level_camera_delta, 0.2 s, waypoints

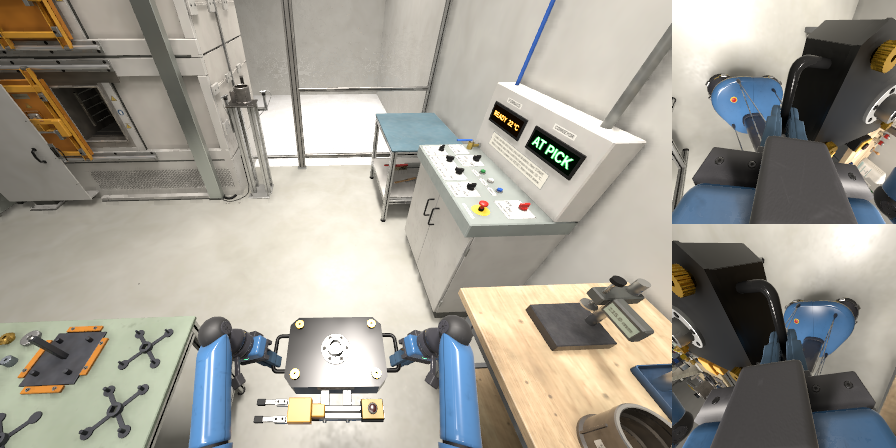R 178 802 286, -49 87 1, 87 49 2, 12. L -181 806 285, 50 86 1, 86 -50 -1, 12. Base. Head 0 42. Camera 927, 0 67 74, 100 0 0

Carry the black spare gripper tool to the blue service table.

R502493498500500500488 L498492498499500500488 B536499499
